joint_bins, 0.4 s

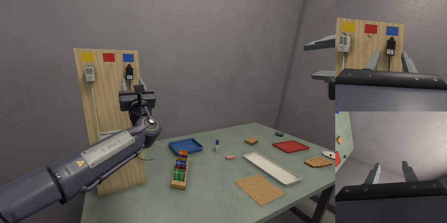R joints -29 -19 10 70 -58 56 -94, 367 -301 1365, 99 -11 1, 4 47 88, 52. L joints -29 24 8 73 -143 61 -77, 607 121 1302, 79 30 53, 36 -93 0, 50. Torso joints 292. Base. Camera 65 -2 1353, 96 -1 -29, -1 -100 0

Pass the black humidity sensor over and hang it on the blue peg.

128 128 128 128 128 128 128 120 118 116 131 156 131 149 128 116 128 128 128 128
